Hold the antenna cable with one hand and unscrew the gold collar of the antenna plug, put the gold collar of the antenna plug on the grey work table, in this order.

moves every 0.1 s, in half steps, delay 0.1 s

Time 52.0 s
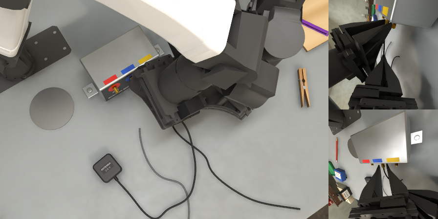C573 R482652310455589495577541549015 L498651297429527435524596514000

R500500500
hold
R500500500500500500497
R500502500510500487500
R502502501519500472500
R503502502529500456500
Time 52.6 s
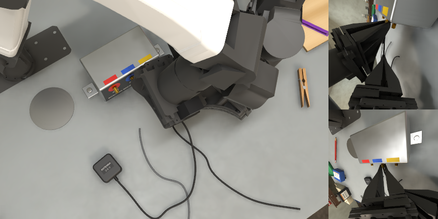C573 R482652310458591498578537550008 L498651297429527435524596514000

R503504502535502446500
R503504502538500441500
R504504501539500437500
R504504501539500437500
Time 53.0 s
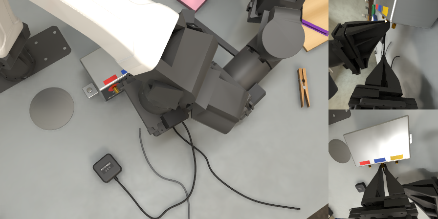C573 R483652310488598517584501554008 L498651297429527435524596514000

R504502501538500438500
R504502501538498438500
R503502500538498438500
R503502500538498438500
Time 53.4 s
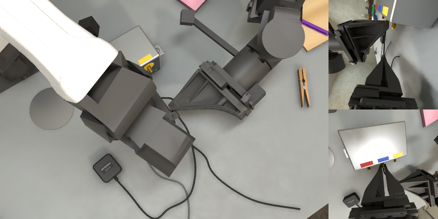C573 R483652309522589539577459549008 L498651297429527435524596514000

R503500500538500438500
R503500500538500438500
R504500498537500440500
R504498498534502443500
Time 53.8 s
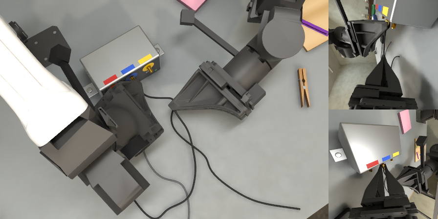C573 R483652310550565557556426536008 L498651297429527435524596514000

R505498496527502452500
R506498495516502467500
R506500495
R506500495502502491500
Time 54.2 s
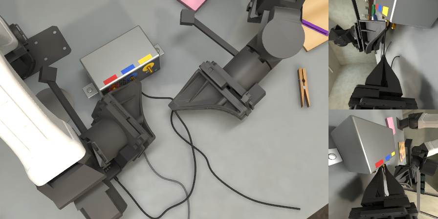C573 R483652310563543565537410524008 L498651297429527435524596514000

hold
hold
R506500495499502494509
hold
hold
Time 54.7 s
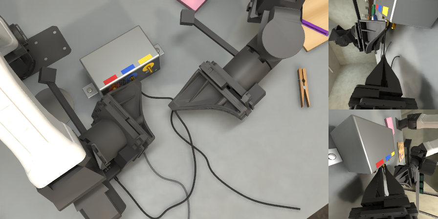C573 R483652310563542565536410523008 L498651297429527435524596514000

hold
R502500497499502502500
R503500500490500513500
R499500502482500526500
R498502503471500541500
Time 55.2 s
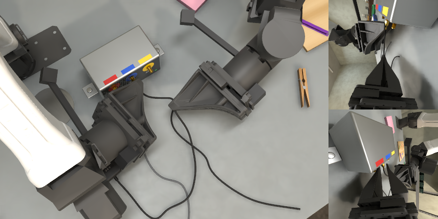C573 R484652310563544564538411525017 L498651297429527435524596514000

R499502502467500553500
R500504500463502557500
R502502497462502559500
R501502496459502559500
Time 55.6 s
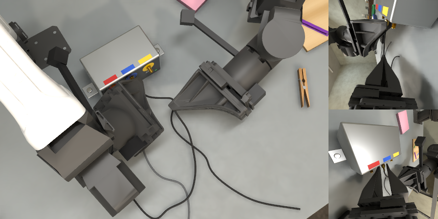C573 R483652310546570555560430539017 L498651297429527435524596514000

R501500496459500559500
R500500497461500561500
R498498499461500561500
R498500499461500561500
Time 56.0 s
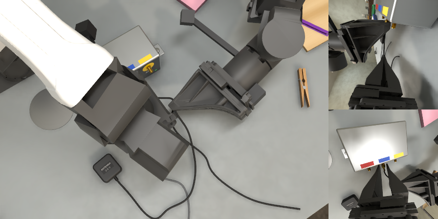C573 R483653310517592536579466551017 L498651297429527435524596514000

R497500500459500562500
R497498500459500562500
R497498500461500561500
R497496498465500554500
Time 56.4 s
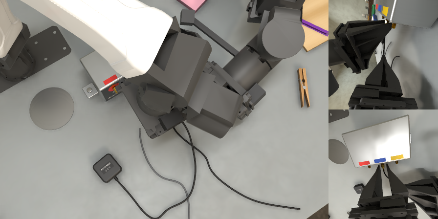C573 R483653310482597513584508554017 L498651297429527435524596514000

R498498499470500545500
R498498499481500528500
hold
hold
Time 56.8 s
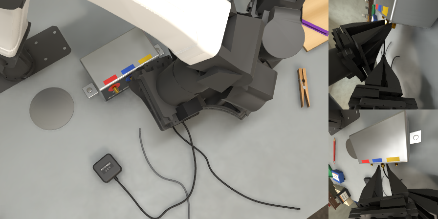C573 R482652310456590496577540549017 L498651297429527435524596514000

hold
R502500501499498502489
hold
hold
hold
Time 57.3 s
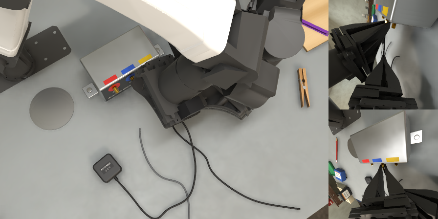C573 R483652310455589495577541549007 L498651297429527435524596514000

R500502500501500498500
R500502500510500487500
R502504501519500472500
R503504502530502455500
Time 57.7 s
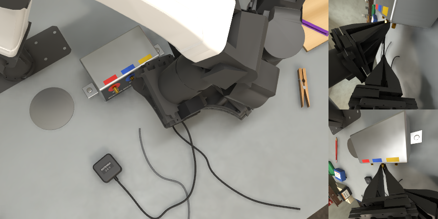C573 R483652309457590496577539550007 L498651297429527435524596514000

R503504502536500444500
R505504504539500439500
R506504502539498439500
R504504501538498438500
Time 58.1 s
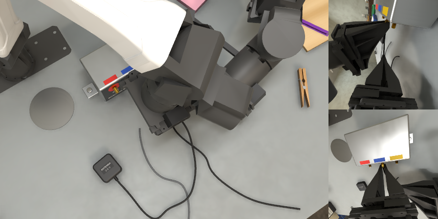C573 R483652309484598514584506553007 L498651297429527435524596514000

R504504501538500438500
R504504501538500438500
R503502500538498438500
R503502500538498438500
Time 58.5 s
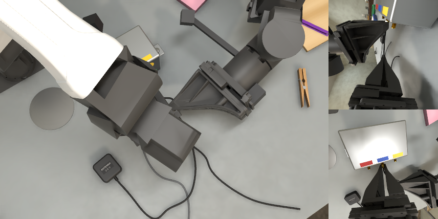C573 R483652309519591536579464550007 L498651297429527435524596514000

R503502500538498438500
R503500500538500438500
R504500498537500440500
R504500498533502445500
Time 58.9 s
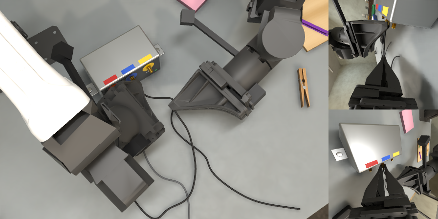C573 R483652309547569555559429539007 L498651297429527435524596514000

R505500496527502452500
R506500495516502467500
hold
hold
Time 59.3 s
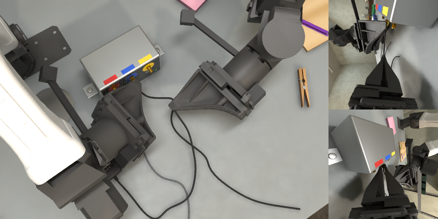C573 R483652310562543565537410524007 L498651297429527435524596514000

hold
hold
hold
R506502495500502497510
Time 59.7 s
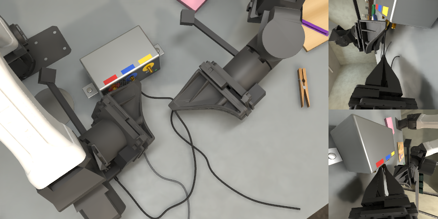C573 R483652310563542565536410523007 L498651297429527435524596514000

hold
hold
hold
R504500498496502505500
R502500501488500519500
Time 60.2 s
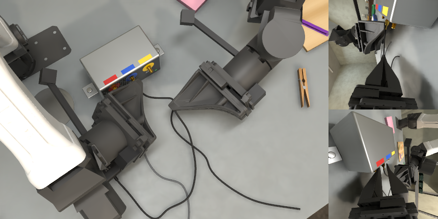C573 R483652310563542565535410524017 L498651297429527435524596514000

R499500502477500533500
R499500504469500547500
R499502502465502554500
R500504500463502557500
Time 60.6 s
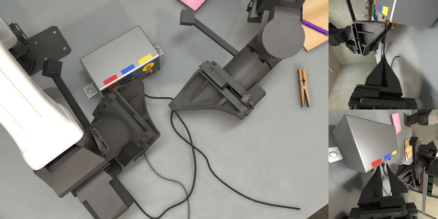C573 R484652310555558560549420533017 L498651297429527435524596514000

R501502496460502558500
R501500496459500559500
R500498497459500559500
R500498497461500561500
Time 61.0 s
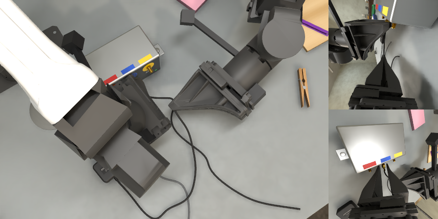C573 R483653310530585544573450547017 L498651297429527435524596514000

R498498499461500561500
R497500500462502562500
R497500500461500561500
R497500500461500561500
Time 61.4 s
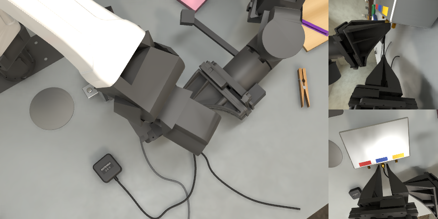C573 R483653310497597523584490554017 L498651297429527435524596514000

R497498498462500559500
R497498498465500554500
R498498499474500540500
hold
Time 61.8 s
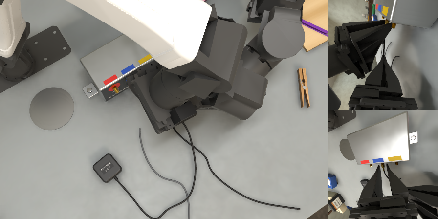C573 R483653310464593502580531551017 L498651297429527435524596514000

R500498500
R500500500498498503500
hold
R502500501499500502500
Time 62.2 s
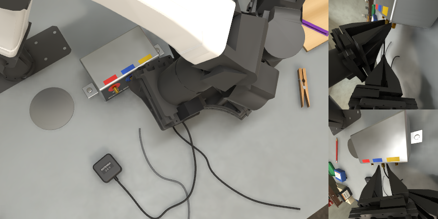C573 R482652309455589496577541549017 L498651297429527435524596514000

R503500500499500502489
R500500500499500502500
R500502500
hold
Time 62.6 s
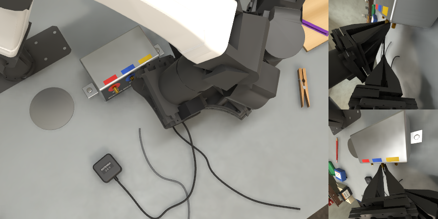C573 R483652310455589495577542549008 L498651297429527435524596514000

R500502500505500494500
R502502501513500480497
R502502504524500463500
R503502502532500449500
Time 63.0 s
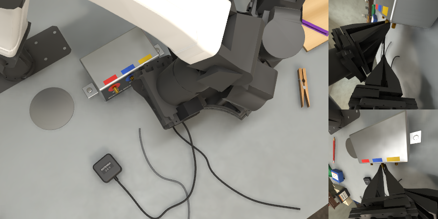C573 R483652309460592499579535551008 L498651297429527435524596514000

R505502504537500443500
R505502504538500438500
R506502502538500438500
R506502502538500438500
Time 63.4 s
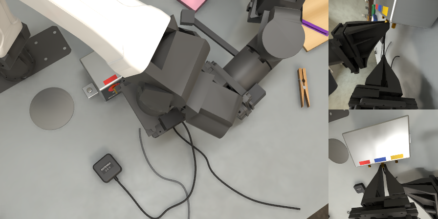C573 R483652309493598519584496554008 L498651297429527435524596514000

R504502501539498439500
R504500501538498438500
R503500500538498438500
R503500500538500438500
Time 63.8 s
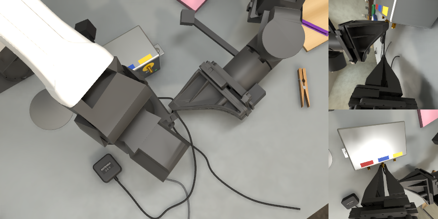C573 R484652309526588540575456549008 L498651297429527435524596514000

R503500500538500438500
R504500498538500438500
R504498498535500441500
R504498498532500446500
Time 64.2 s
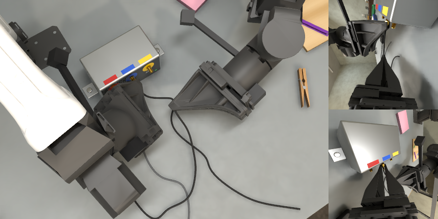C573 R483652309552563558554423535008 L498651297429527435524596514000

R505498496523502457500
hold
R505500496505502486500
R504500498
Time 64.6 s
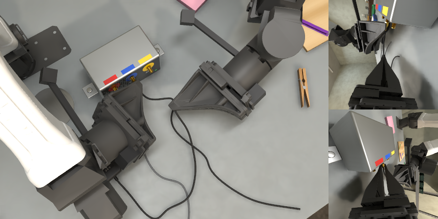C573 R484652309563542565536410524008 L498651297429527435524596514000

hold
hold
R504500495499500502500 L501500498500498500514
R505500491495500506500
R505502486486502515500
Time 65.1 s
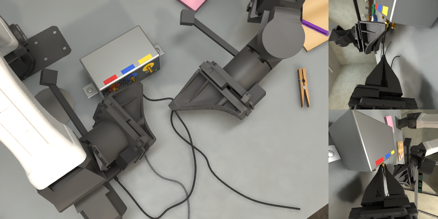C573 R484652309564542565535409524008 L497651297429527435524596514009

R507502485479504524500 L506500502
R509504485472504529500 L519496515501500498500
R509506485471506531500 L537490531503502492500
R507508485470506532500 L557476544503502482500
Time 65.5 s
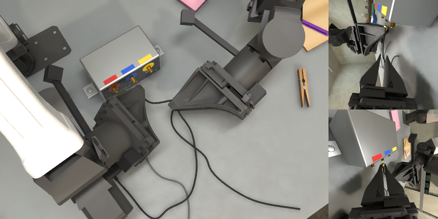C573 R485652307559555559546417532008 L498652298429528435524596515014

R507510485470506532500 L570468550504504475500
R505510486470506532500 L574462552506506469500
R507512488471506531500 L573464549510506465500
R506514489471506531500 L569464548511506463500
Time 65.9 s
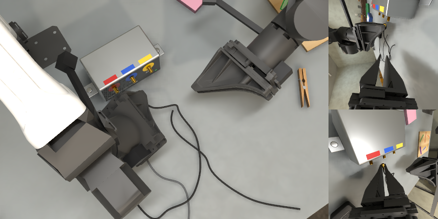C573 R486654305547575547562434543008 L509647305432538437536592516014

R506516489473506532500 L564460542510506465500
R505518491471506534500 L557460531507506468500
R505520491471506531500 L547462524506506472500
R503520492477504523500 L538470517504504478500
